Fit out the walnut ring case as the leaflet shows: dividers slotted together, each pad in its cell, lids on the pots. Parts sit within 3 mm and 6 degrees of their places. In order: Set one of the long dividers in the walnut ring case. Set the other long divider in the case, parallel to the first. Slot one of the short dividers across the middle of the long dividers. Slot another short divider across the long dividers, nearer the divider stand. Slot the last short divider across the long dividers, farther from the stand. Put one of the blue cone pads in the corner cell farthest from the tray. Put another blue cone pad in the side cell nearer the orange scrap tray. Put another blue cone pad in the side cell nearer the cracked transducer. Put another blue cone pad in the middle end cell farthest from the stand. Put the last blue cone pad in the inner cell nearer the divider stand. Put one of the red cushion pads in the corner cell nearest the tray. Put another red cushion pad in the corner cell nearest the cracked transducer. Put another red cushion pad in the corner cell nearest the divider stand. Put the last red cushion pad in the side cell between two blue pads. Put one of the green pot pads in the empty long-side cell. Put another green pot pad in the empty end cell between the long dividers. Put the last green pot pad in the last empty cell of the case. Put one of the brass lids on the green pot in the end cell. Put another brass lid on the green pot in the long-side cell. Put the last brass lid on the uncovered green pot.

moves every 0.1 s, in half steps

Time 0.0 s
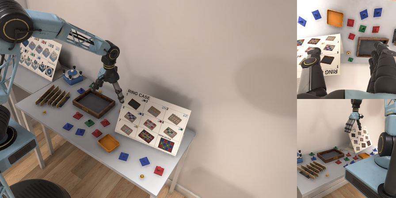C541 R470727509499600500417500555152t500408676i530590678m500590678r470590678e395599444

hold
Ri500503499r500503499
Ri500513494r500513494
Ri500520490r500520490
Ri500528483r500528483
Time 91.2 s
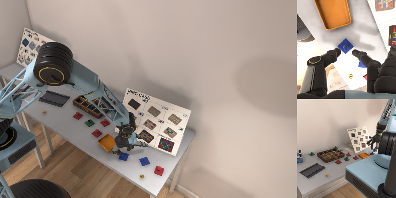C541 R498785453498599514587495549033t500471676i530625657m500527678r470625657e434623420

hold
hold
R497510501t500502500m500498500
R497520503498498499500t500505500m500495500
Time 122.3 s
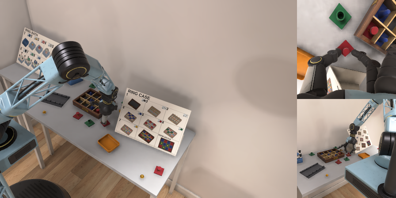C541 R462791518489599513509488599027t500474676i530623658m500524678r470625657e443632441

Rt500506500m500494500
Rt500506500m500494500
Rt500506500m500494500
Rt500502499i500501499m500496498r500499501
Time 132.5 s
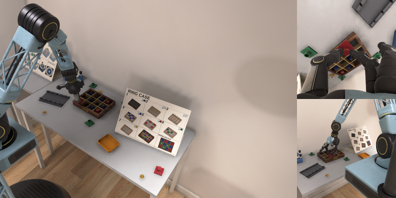C541 R413777551508597522474481595016t500480676i530599674m500519678r470598675e407612473

R495514557502502492500r500497501
R498516533
R498510514501500496500
hold
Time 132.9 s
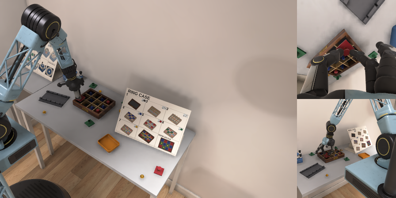C541 R412779560512597522475482595016t500480676i530595676m500519678r470595676e405616481

hold
hold
hold
hold
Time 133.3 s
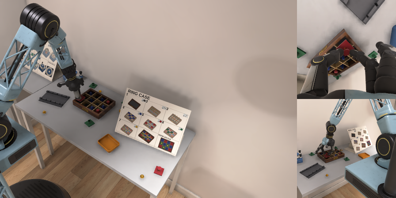C541 R412779560513597522474481595016t500480676i530595676m500519678r470595676e404615481

R503512499499502502500
R503524497
R497522497
R489510496
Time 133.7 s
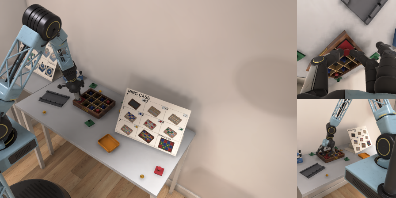C541 R412783559512597522475482595016t500480676i530595676m500519678r470595676e405617484

R492504498498500506500
R502510501496500511500
R510514501495500515500
R510516503497500518500
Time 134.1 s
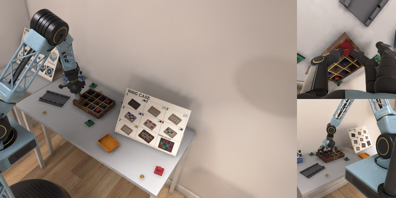C541 R412785559505598519477482596016t500480676i530595676m500519678r470595676e412620481

R510516503497500518500
R512516502497500518500
R508510500
hold
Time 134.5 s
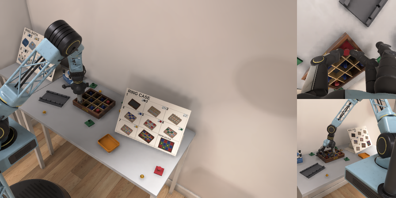C541 R414787560496598518478482596016t500480676i530595676m500519678r470595676e426628476

hold
hold
hold
R500502500t500505498m500493498
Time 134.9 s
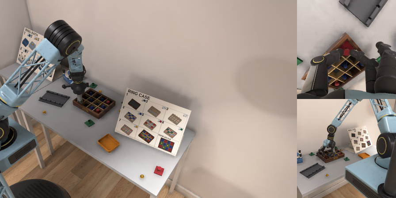C541 R413787559496598518478482596016t500480676i530595676m500519678r470595676e427628476

Rt500499500m500499500
Rm500501500
Rt500499500
R500498500t500499500m500501500
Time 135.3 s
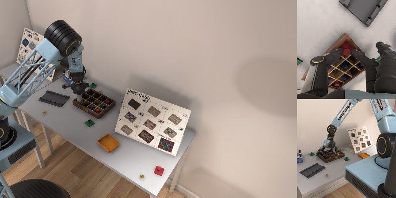C541 R414788560496598518479482596020t500478676i530595676m500521678r470595676e427629476

R500496500t500498500
R500490500t500497500m500502500
R500484500t500497500i500504498r500504498
R500472500i500515492r500516492
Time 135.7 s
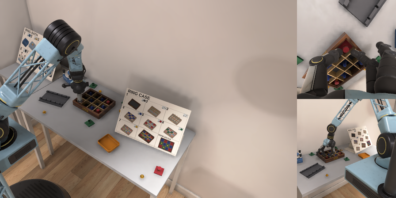C541 R414785560496598518478482596024t500476676i530597675m500523678r470597675e426628475

R498462499i500517491r500517491
R498456499i500520487r500516490
R500460500i500516489r500513491
R503476499i500512491r500512490
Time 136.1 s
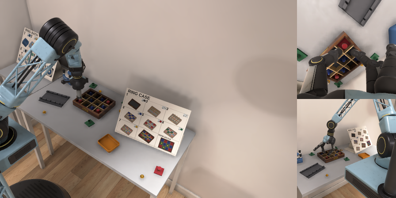C541 R413777560496598518478482596025t500475676i530620661m500523678r470617663e425624470

R500492500r500509492
Ri500502498
Ri500503498
Rr500502499
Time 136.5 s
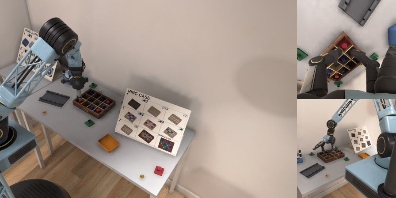C541 R413777560496598518478482596025t500475676i530623659m500523678r470624657e425623470

R507490492t500497500i500502498m500503500
R515472479t500493500m500506500e509490459
R533458456t500492500m500508500e511482432
R552458434500498500500e512480414
